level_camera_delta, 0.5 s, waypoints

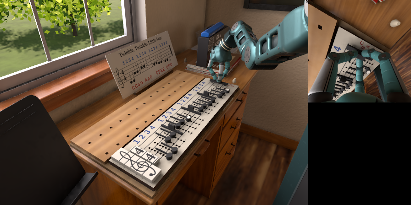R 296 469 950, 2 100 0, 81 -2 -59, 12, tips 0 -14 150, 13 7 150, -12 7 150. Base. Camera 528, -2 53 85, 100 3 0

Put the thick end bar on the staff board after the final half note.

R500507500500500500488t500510495i485491491m516491490 B500500500
